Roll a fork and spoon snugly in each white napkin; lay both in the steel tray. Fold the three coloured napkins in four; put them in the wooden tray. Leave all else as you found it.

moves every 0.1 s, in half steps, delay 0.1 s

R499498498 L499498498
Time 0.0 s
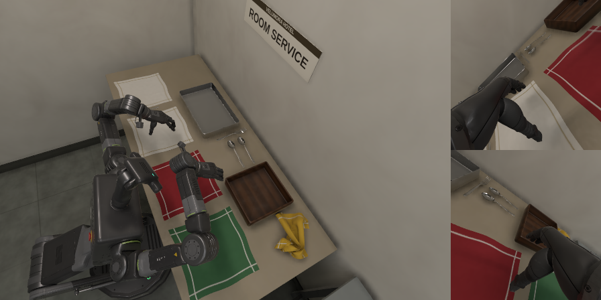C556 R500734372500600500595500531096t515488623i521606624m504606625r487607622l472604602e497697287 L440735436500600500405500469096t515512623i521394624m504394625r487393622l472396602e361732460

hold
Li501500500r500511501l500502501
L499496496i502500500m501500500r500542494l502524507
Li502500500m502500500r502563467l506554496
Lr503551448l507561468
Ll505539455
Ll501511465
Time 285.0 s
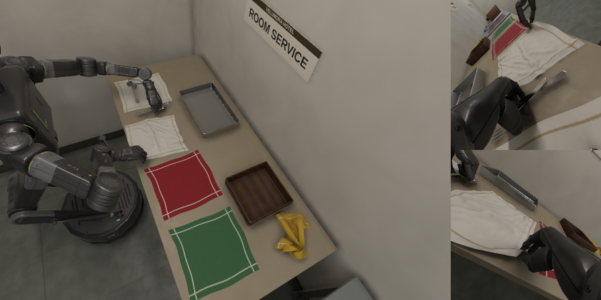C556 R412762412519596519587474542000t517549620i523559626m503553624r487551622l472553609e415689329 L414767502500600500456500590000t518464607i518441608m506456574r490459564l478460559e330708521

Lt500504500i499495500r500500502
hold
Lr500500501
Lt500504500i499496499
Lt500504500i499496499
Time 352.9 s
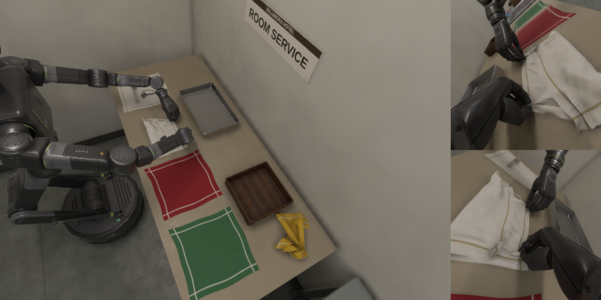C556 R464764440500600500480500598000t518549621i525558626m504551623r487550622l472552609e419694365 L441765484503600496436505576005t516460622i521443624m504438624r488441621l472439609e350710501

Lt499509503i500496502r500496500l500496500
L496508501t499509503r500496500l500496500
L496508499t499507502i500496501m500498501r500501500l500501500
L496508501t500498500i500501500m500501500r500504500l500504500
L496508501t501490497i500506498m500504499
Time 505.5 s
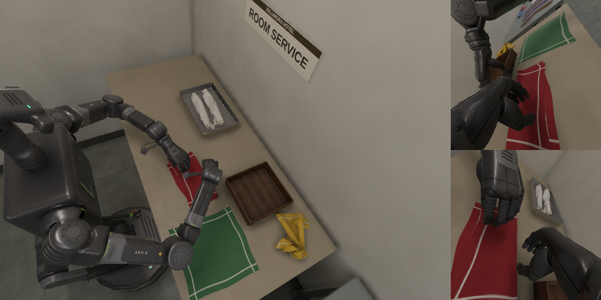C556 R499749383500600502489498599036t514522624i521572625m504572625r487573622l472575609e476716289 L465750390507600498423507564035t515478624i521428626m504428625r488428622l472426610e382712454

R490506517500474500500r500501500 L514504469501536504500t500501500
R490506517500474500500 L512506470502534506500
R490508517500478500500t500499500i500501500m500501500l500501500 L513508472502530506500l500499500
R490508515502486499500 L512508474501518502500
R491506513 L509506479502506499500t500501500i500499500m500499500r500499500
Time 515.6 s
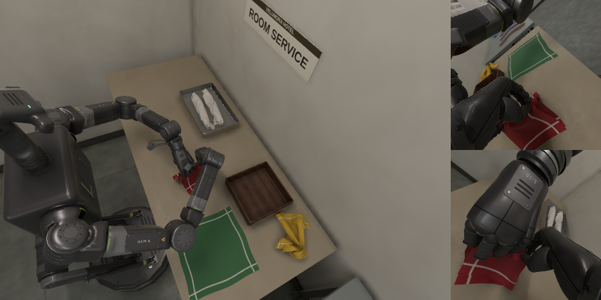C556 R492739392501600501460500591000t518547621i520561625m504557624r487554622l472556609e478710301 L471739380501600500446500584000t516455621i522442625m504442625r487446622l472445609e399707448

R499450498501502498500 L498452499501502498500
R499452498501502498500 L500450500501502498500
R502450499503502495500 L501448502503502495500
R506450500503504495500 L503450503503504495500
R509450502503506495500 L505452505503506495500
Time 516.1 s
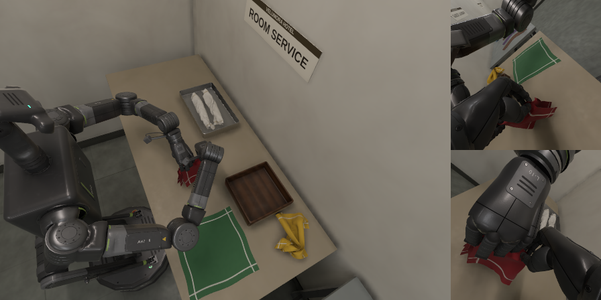C556 R493726392504600503461499592000t518547621i520561625m504557624r487554622l472556609e480705301 L471727380504600502447501585000t516455621i522442625m504442625r487446622l472445609e402701449

R513452501504506493500 L510452506502506493500
R515454502504506493500 L510454508504506493500
R518458503504506493500 L515458510504506493500
R522462506504506493500 L520462511505506495500
R529464509504506493500 L525466516505506495500
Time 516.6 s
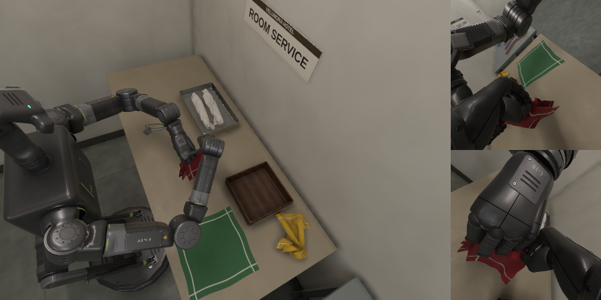C556 R498715393511599505466498594000t518547621i520561625m504557624r487554622l472556609e482700302 L475715383510599504452501588000t516455621i522442625m504442625r487446622l472445609e405695449

R534468511505506495500 L530468519504506493500e514474498
R537472513505506495500 L532472520504506493500
R539476514504506493500 L535474522504506493500
R541482514504506493500 L537482521504506493500
R539488514505506495500 L534486520505504495500
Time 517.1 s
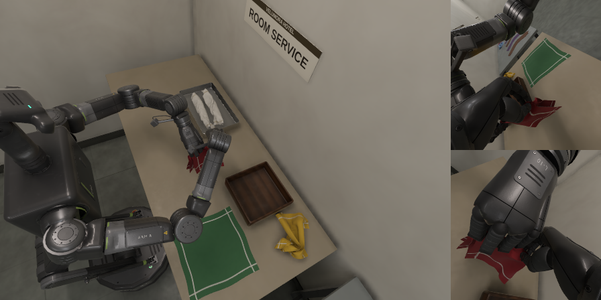C556 R508708396516598508471497596000t518547621i520561625m504557624r487554622l472556609e484694305 L484708389516598507457501590000t516455621i522442625m504442625r487446622l472445609e409690448

R539490514505506495500 L534490520505504495500
R539490514503506495500 L537490521505506495500
R540492516503504495500 L539492520503506495500
R540494516505504495500 L539494520503504495500
R537496515503504495500 L534496520503504497500
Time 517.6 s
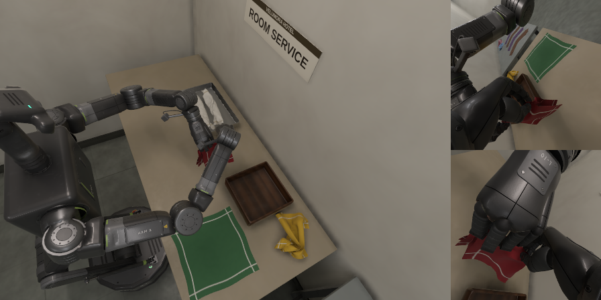C556 R519706401520597510476495597000t518547621i520561625m504557624r487554622l472556609e483689310 L495706394521597509462500592000t516455621i522442625m504442625r487446622l472445609e414687445

R532494512503504495500 L529496517503502497500
R524496510 L522496511503502497500
R516498506501502498500 L515498508
L507498502
R502498499 L500498500
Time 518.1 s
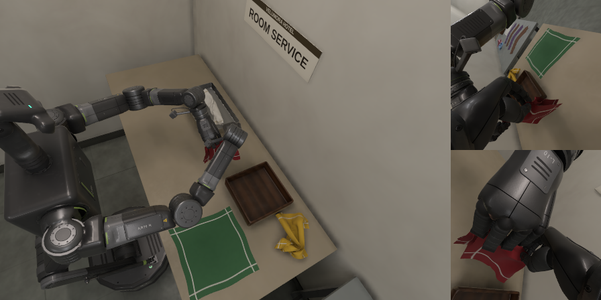C556 R526705404523597512478494597000t518547621i520561625m504557624r487554622l472556609e483685315 L502706398523597511464498593000t516455621i522442625m504442625r487446622l472445609e417685442

hold
hold
hold
hold
hold
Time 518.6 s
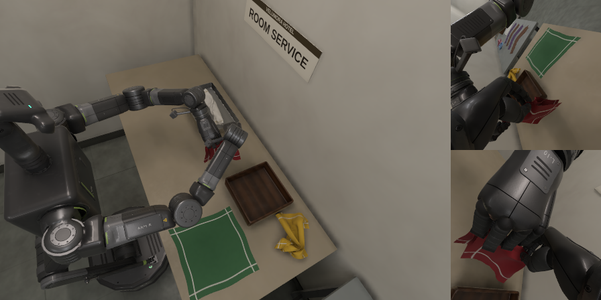C556 R526705404523597512478494597000t518547621i520561625m504557624r487554622l472556609e483685315 L502706398523597511464498593000t516455621i522442625m504442625r487446622l472445609e417685442

hold
hold
hold
hold
hold
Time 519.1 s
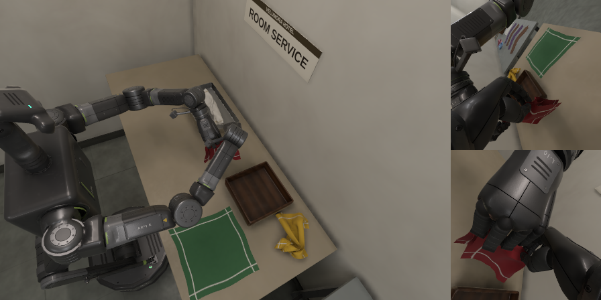C556 R526705404523597512478494597000t518547621i520561625m504557624r487554622l472556609e483685315 L502706398523597511464498593000t516455621i522442625m504442625r487446622l472445609e417685442

hold
hold
hold
hold
B501497501
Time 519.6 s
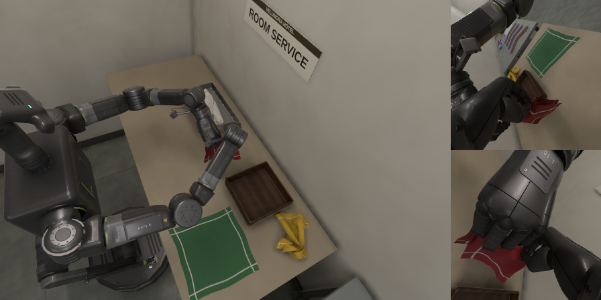C556 R526705404523597512478494597000t518547621i520561625m504557624r487554622l472556609e483685315 L502706398523597511464498593000t516455621i522442625m504442625r487446622l472445609e417685442

B504489504
B509476507
B514464511
B518454514
B521446516
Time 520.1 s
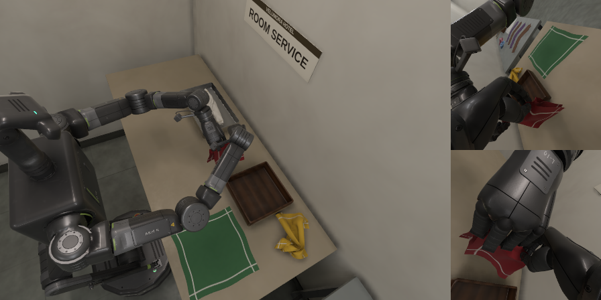C556 R533705400523597512475494597000t518547621i520561625m504557624r487554622l472556609e490685311 L509706393523597511461498592000t516455621i522442625m504442625r487446622l472445609e423685435

B523442518
B524441518
B523444518
B521448516
B518455514
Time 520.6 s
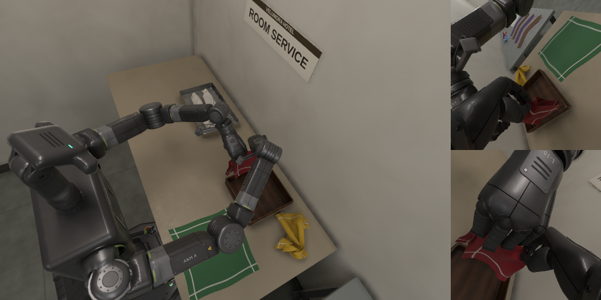C556 R554705387522597514469493595000t518547621i520561625m504557624r487554622l472556609e516685297 L530706380522597513455498589000t516455621i522442625m504442625r487446622l472445609e440685417

B514464511
L492496502499500498500 B510475508
Lm500509496 B504488504
L491496505
hold
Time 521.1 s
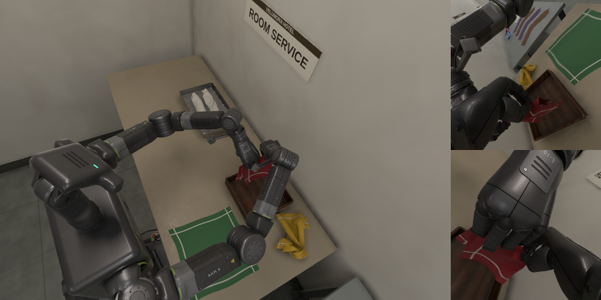C556 R564706382521597514466493594000t518547621i520561625m504557624r487554622l472556609e530685289 L540706374521597514453498588000t515453621i522443625m504442625r487446622l472445609e450685407

hold
hold
hold
hold
hold
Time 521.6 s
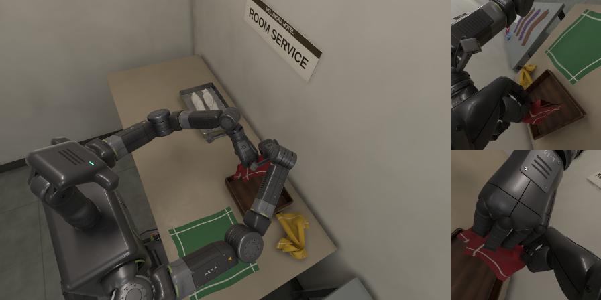C556 R563706383521597514466494594000t518547621i520561625m504557624r487554622l472556609e530685290 L539706374522597514453498588000t515453621i522443625m504443625r487446622l472445609e450685407

hold
hold
hold
R499498498
L499498498
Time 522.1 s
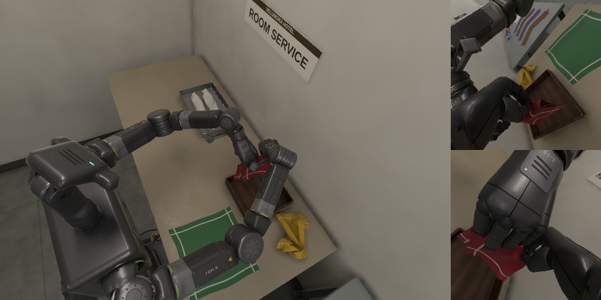C556 R563705383522597514466494594000t518547621i520561625m504557624r487554622l472556609e530685289 L539706375522597514453498588000t515453621i522443625m504443625r487446622l472445609e450685407

hold
hold
hold
hold
hold
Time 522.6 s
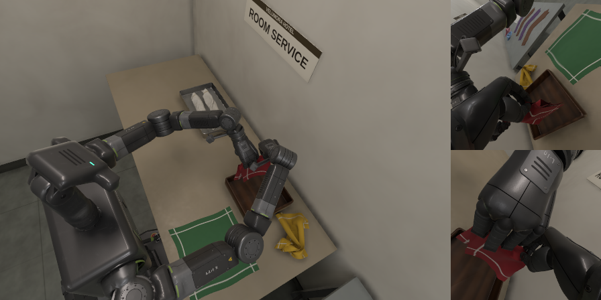C556 R563705383522597514466494594000t518547621i520561625m504557624r487554622l472556609e530685289 L539706374522597514453498588000t515453621i522443625m504443625r487446622l472445609e450685407

hold
hold
hold
hold
hold
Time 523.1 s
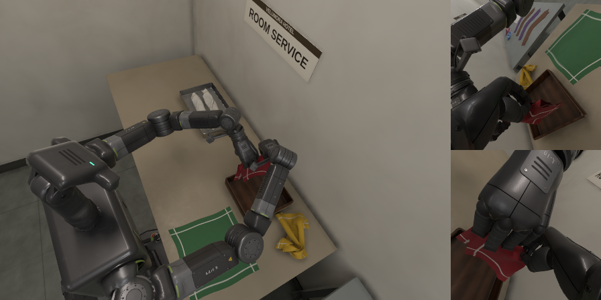C556 R563705383522597514466494594000t518547621i520561625m504557624r487554622l472556609e530685289 L539706374522597514453498588000t515453621i522443625m504443625r487446622l472445609e450685407

hold
hold
hold
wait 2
R500500492496500499500 L500498492498500501500
R504500484492500500500 L504498484494502500500
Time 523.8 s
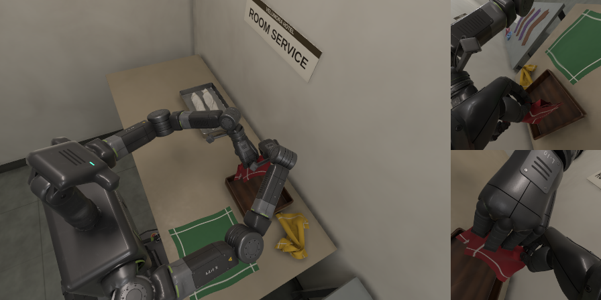C556 R563705383522597514466494594000t518547621i520561625m504557624r487554622l472556609e530685289 L539706375522597514453498588000t515453621i522443625m504443625r487446622l472445609e450685407

R508502477492502502500 L510500476492502502500
R511504472495502505500 L513502472495500505500
R515506465496502509500 L515504465496500509500r500501500
R516506460497502511500 L517506462496500509500
R517508462496502509500 L516508460496500509500
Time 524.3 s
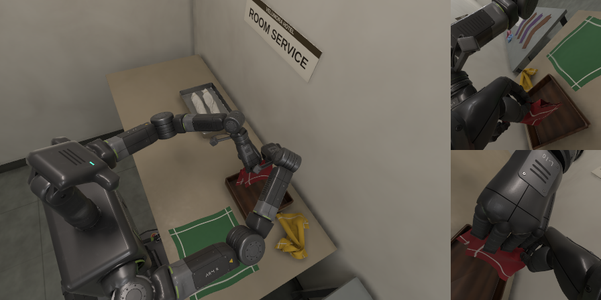C556 R565707377518598509468498595000t518547621i520561625m504557624r487554622l472556609e531685287 L542707369518598509453501588000t515453621i522443625m504443625r487447622l472445609e455685403

R517512462494502510500 L517510462496500509500
R515512463494502510500 L517512462494500510500
R515514463494502510500 L517514462494500510500
R515516465494502510500 L515518465494500510500
R514518467496502509500 L514520467496500509500
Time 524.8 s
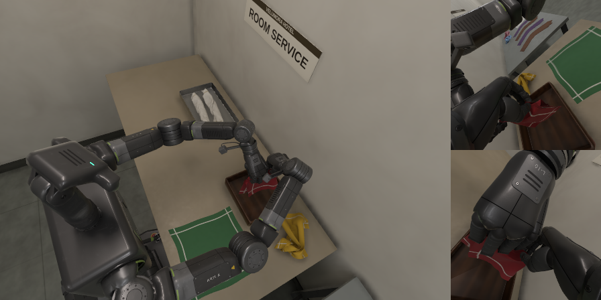C556 R570710367509599504470499595000t518547621i520561625m504557624r487554622l472556609e533686283 L547710358509600504453500588000t515453621i522443625m504443625r487447622l472445609e462684395

R512522470496502509500 L513524472496500507500
R513524472496502507500 L512524474496500507500
R509524479497502505500 L509524479
R506524484497502505500 L505522482499500502500
R501518489499502502500t501521489 L501520489499498502500
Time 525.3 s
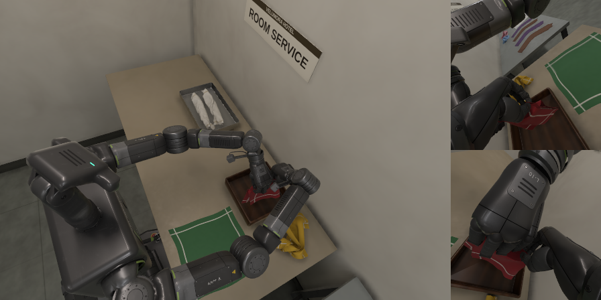C556 R573717359502600501471500596000t518547621i520561626m504557624r487554622l472556609e534688280 L551717351501600501453500589000t515453621i522443625m504443625r487447622l472445609e468685386

R500512494 L500514492
R499506496500502500500
Ri500481493 L498500499
hold
Rr500499500
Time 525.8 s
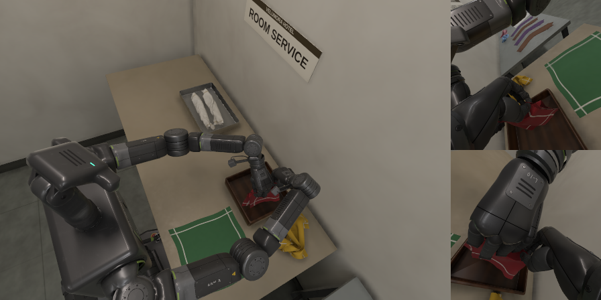C556 R574721357500600500473500596000t518547621i520561626m504557624r487554622l472556609e534689279 L552720349500600500453500588000t515453621i522443625m504443625r487447622l472445609e468687385

Rl500499500 L496498501
hold
R496496501 L494498502
hold
hold
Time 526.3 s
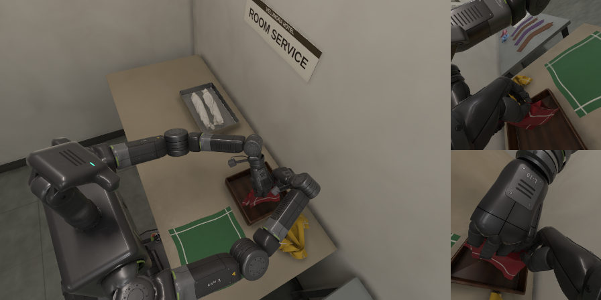C556 R574721357500600500473500596000t518547621i520561626m504557624r487553622l472555609e534689279 L552721349500600500453500588000t515453621i522443625m504443625r487447622l472445609e468687385

R496496499
hold
hold
hold
R498498501500504500500
R500498500500510500500 L499498498500502500500
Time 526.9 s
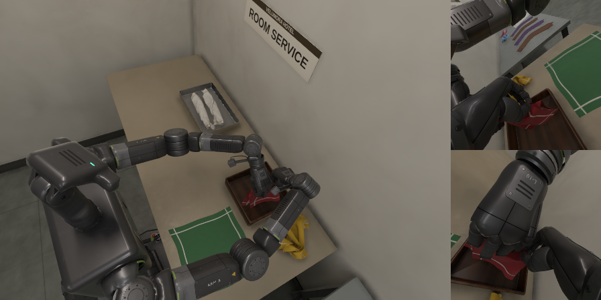C556 R574720357500600500473500596000t518547621i520561626m504557624r487553622l472555609e534689279 L551721349500600500453500588000t515453621i522443625m504443625r487447622l472445609e468687385

R503500497500518500500 L503498497
R505500495500524500500 L505498496501500498500
R505500496500528500500 L505500496501500496500e502492499
R505498496500528500500 L505502495501500496500e502490499
R505500496500528500500 L505500496501500496500e503490497
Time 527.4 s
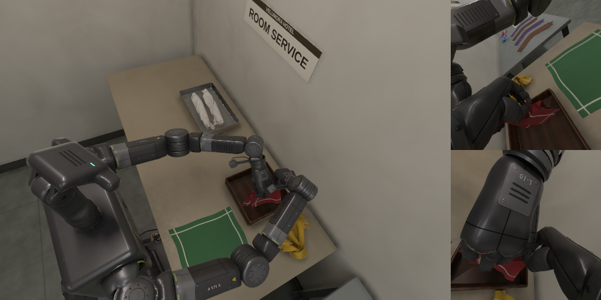C556 R576721357500600500492500600000t518547621i520561626m504557624r487553622l472555609e534692275 L553721348502600501454500589000t515453621i522443625m504443625r487447622l472445609e469686384

R505498496499526498500 L505500496503500495500e503490497
R503500497499522498500 L503500497e505492496
R502498499500514500500 L499498498e502492499
L498498499
R498496501500502500500
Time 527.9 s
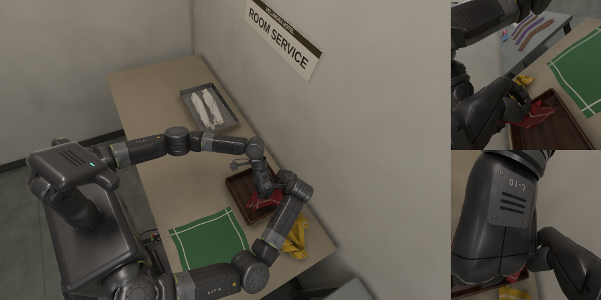C556 R577722356500600500510500599000t518547621i520560626m504557624r487553622l472555609e535695271 L555721348504600502453500588000t515453621i522443625m504443625r487447622l472445609e469683384

Rt501522489
hold
Rt501522488m500492497
Rt501522488
Ri500480492
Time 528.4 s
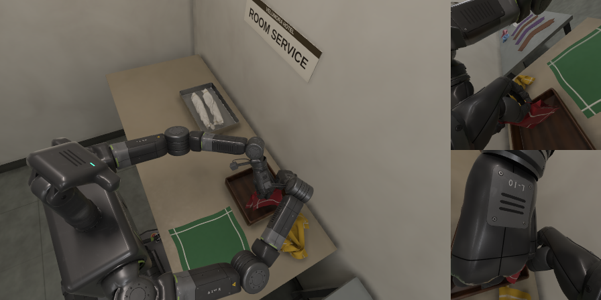C556 R577721356500600500511500599000t518547622i520561626m504557625r487553622l472555609e535695271 L555721348504600502453500588000t515453621i522443625m504443625r487447622l472445609e469683384

Rr500499500
Rl500499500
Rt500523488
Rm501492497
hold
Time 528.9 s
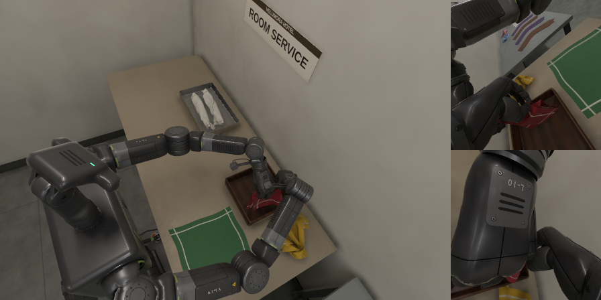C556 R577721356500600500511500599000t520547622i523561626m503556625r487552622l472554609e535695271 L555721348504600502453500588000t515453621i522443625m504443625r487447622l472445609e469683384

Rm501492496
hold
hold
hold
hold
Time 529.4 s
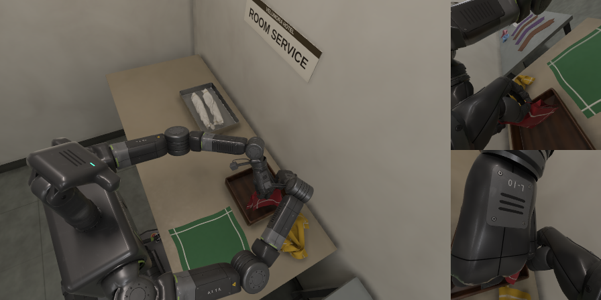C556 R577721356500600500511500599000t520547622i523561626m504555625r487552622l472554609e535695271 L555721348504600502453500588000t515453621i522443625m504443625r487447622l472445609e469683384

hold
hold
hold
hold
hold
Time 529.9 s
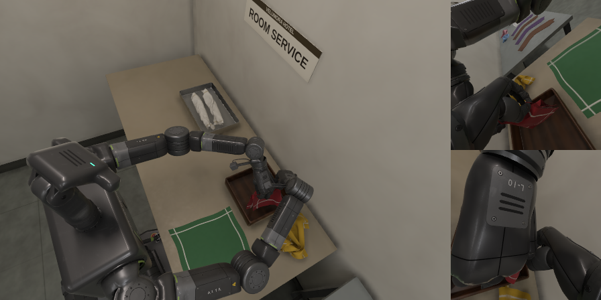C556 R577721356500600500511500599000t520547622i523561626m504555625r487552622l472554609e535695271 L555721348504600502453500588000t515453621i522443625m504443625r487447622l472445609e469683384

R503502495 L500502494
R505506488 L505506488e505492488
R507514488 L505512488e503494489
R504518491 L502518493e502502491
R498528501 L496528501e498508499
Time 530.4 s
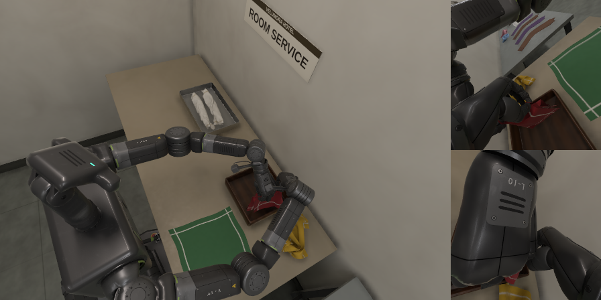C556 R579724354500600500510500599000t520547622i523561626m504555625r487552622l472554609e535696270 L557724346504600502453500588000t515453621i522443625m504443625r487447622l472445609e470682382

R492532510501500498500 L492532510499498498500e493506512
R489532520 L488534518e488510518
R487530522501498496500 L485532521501500498500
R485530523501498496500 L485530521501500496500
R484530523503498495500 L484530523503500495500
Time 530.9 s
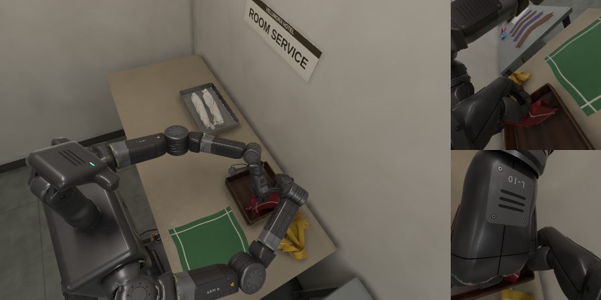C556 R577733357502600500510499600000t520547622i523561626m504555625r487552622l472554609e533700271 L555732349506600503453500588000t515453621i522443625m504443625r487447622l472445609e468685385

R484530523503498495500 L484528525503500495500
R485528523503496495500 L485528523501500496500
R486526525503494495500 L484528525501500496500
R484528525502494493500 L484528523503500495500
R484528525502494493500e493508512 L484528525503500495500
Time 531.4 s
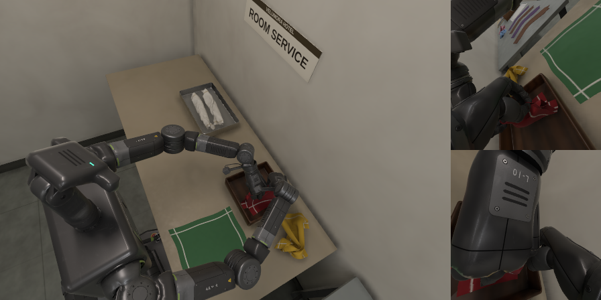C556 R574741364506600503506497600000t520547622i523561626m504555625r487552622l472554609e530704274 L552741355510599505453501588000t515453621i522443625m504443625r487447622l472445609e463690391

R484528525502492493500 L484528523503500495500
R486524525504492493500 L484528525503500495500
R484526525504492493500 L484526525503500495500
R484526523502492493500 L484524525502500493500
R482526526502492491500 L482526526502500493500
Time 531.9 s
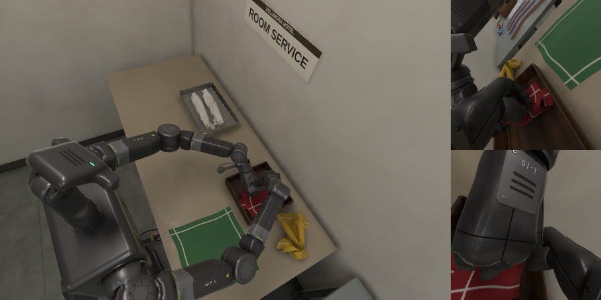C556 R571749370512599506499494600000t520547622i523561626m504555625r487552622l472554609e528707277 L548748362515599507453501588000t515453621i522443625m504443625r487447622l472445609e458695396

R484524525502492491500 L482524526503500495500
R484524525502492493500 L483526528503500495500
R482524526502494493500 L483522528503500495500
R482522526504494491500 L482522526503500495500
R484520523 L484520523
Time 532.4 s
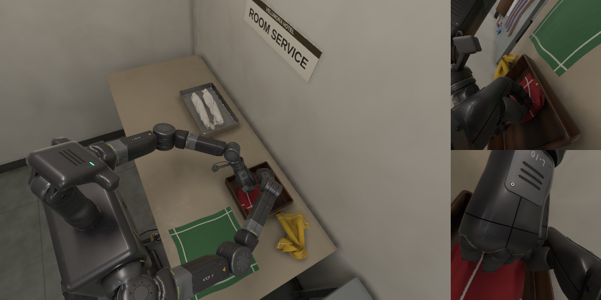C556 R567756378518598508492493599000t520547622i523561626m504555625r487552622l472554609e525709282 L545755369519598509453501588000t515453621i522443625m504443625r487447622l472445609e451700401

R486516518503496495500 L487516520501500496500
R490510515503498495500 L490510515
R492506510 L491506511
R495502505501500498500 L495502504
hold
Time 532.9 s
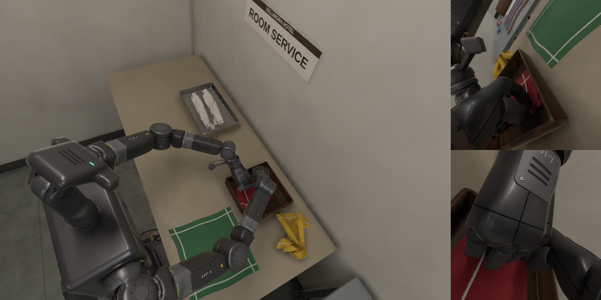C556 R565759382522597511489492599000t520547622i523561626m504555625r487552622l472554609e522711286 L542759374522597510453502588000t515453621i522443625m504443625r487447622l472445609e447703403

hold
hold
hold
R498498499 L498498499
hold
L499498496
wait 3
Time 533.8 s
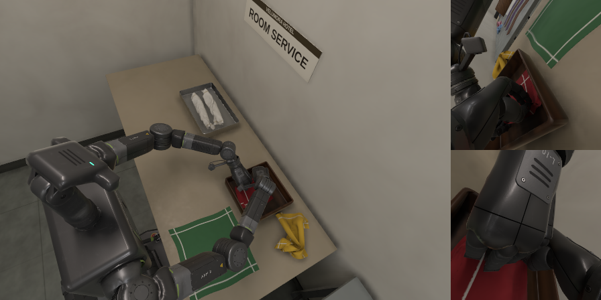C556 R565759382522597511489491599000t520547622i523561626m504555625r487552622l472554609e522711286 L542759374522597510453501588000t515453621i522443625m504443625r487447622l472445609e447703403

Rt499520490i497481493m501493497 Lt503481490i498514494m500507497
Rt497508496i497487496m500497498r500503500l500503500 Lt502492497i499508497m500503498r500497500l500498500
R499496498t495494501i498494498m500501500r500505500l500505500 Lt500506502i499502500m501500500r500495500l500495500
Rt495488502i499497499m500503500r500506500l500506500 Lt500511504i500499501m501499501r500495500l500495500
Rt495488503i500497499m500503501 Lt500512504m500499501
Rt496490502 Lt501509502
R498496499t498490501i500504500m500504500r500504500l500504500 L498496499t500506500i500496500m500496500r500496500l500496500
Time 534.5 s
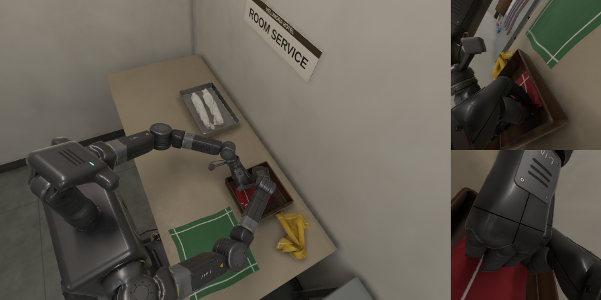C556 R565759382522597511489491599006t516537624i521558625m504558625r487558622l472560609e522711286 L542759374522597510453501588005t515463624i521442626m504442625r487442622l472440609e447703403

Rt500496500r500504500 L498494499
R498494499t501498500i500505500m500504500r500505500l500505500 L500492500m500496500r500496500l500496500
R498492499t501499500i500504500m500504500r500504500l500504500 L500492500t500503500i500496500m500496500r500495500l500496500
R498488499t501497500i500505500m500505500r500505500l500505500 L499488498t500504500i500496500m500496500l500496500
R498484499 L498484499t500504500i500495500m500496500r500496500l500496500
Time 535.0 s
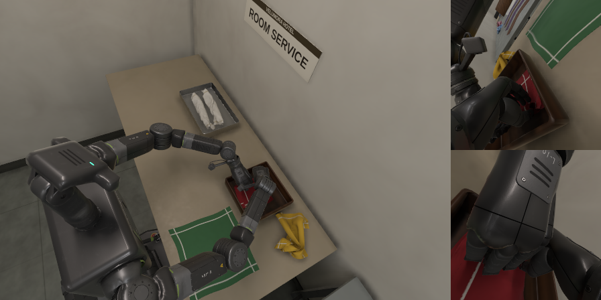C556 R565759382522597511489491599018t515530625i521563625m504563625r487564622l472565609e522711286 L542759374522597510453501588016t515469625i521438626m504437625r487437622l472435609e447702403

R498476499t500497500i500503500m500503500r500503500l500503500 L498476499t500503500m500497500r500497500l500497500
R499466498 L498468499m500498500
R499458498 L499460498
R499454498 L499454498l500499500
R500452494498498501500i500501500m500501500r500501500l500501500 L496450501500498500500t500501500i500499500m500499500r500499500
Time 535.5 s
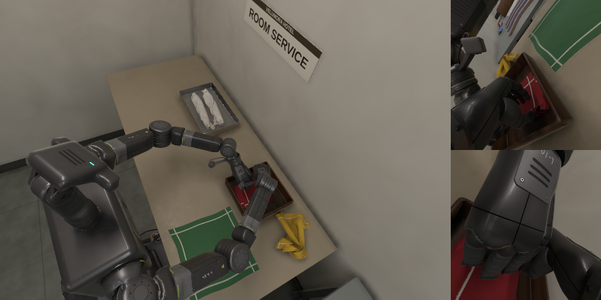C556 R565752382522597511489491599026t515526625i521567625m504567625r487568622l472570609e524709285 L542752374522597510453501588025t515473625i521433626m504433625r487432622l472431609e447700405

R505450486497496503500 L489452507498492501500l500499500
R508456477497496505500t500499500i500501500m500501500r500501500l500502500 L483460513495490504500t500502500i500498500m500498500r500499500l500498500e485478521
R510462470498494507500i500501500r500501500 L479464522495488504500m500499500
R512470461497494505500t500498500i500501500m500501500r500501500 L479470529495488504500m500499500r500498500
R511474456497494505500i500501500r500501500 L478474533495488504500t501501500i500499500m500499500
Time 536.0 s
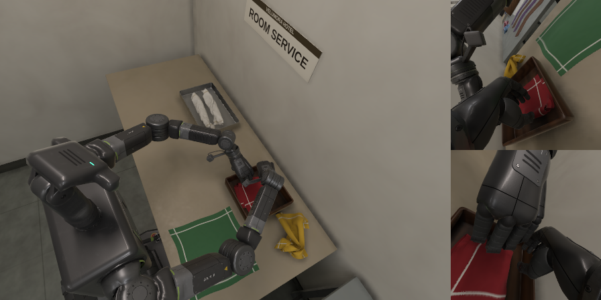C556 R566741378519598510486493599028t515526625i521568625m504568625r487569622l472571609e527705283 L539741377520598509447503585028t514475624i521431626m504431625r487431622l472429609e444694409

R510480454497496505500t500498500i500502500m500502500r500502500l500501500 L477480535493488504500t501502500i500499500l500499500
R508482452496496507500r500501500 L477484537493488504500m500499500
R503486451496494507500t500498500r500501500l500502500 L478488539495488504500t500502500i500499500m500498500r500499500l500498500
R501488450497494505500m500501500r500501500e513496463 L480488541495486504500i500499500
R494492450497494505500i500501500m500501500r500502500 L483488542495486504500t500501500i500498500r501498500l500498500
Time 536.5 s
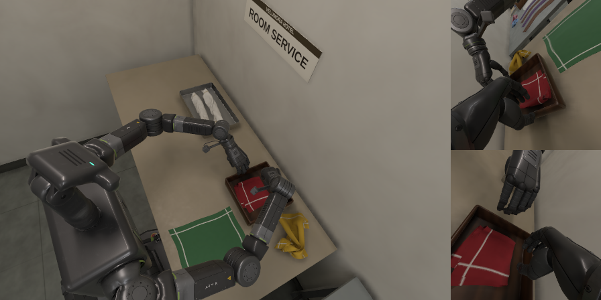C556 R569736366513599508481495598032t515523625i521571625m504570625r487571622l472573609e531704275 L534737386516599505438505578032t515477624i521430626m504430626r487429622l472427609e437693414

R488494449497494505500m500501500 L487490543495488504500t500501500
R482496457497494505500t500498500i500502500m500502500l501502500 L492494539495490504500t500502500i500498500m500499500
R480494464497496505500m500501500 L497496536497490503500l500499500
R480496472497498505500m500502500r500501500l500502500 L500496529497492503500m500498500r500499500l500498500
R483498482497498503500i500501500m500501500 L504496522498494501500
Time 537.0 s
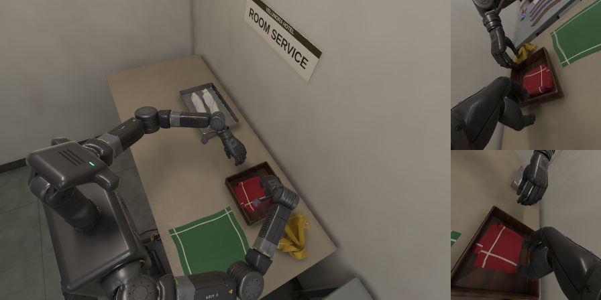C556 R566735355509599506477496597036t514521625i521572625m504572625r487573622l473575609e532705264 L531735397512599502430507571036t515479624i521427626m504428626r488427622l472426609e433692417

R489498489499498502500 L503496512498496501500
R493498496
L500498500
hold
hold
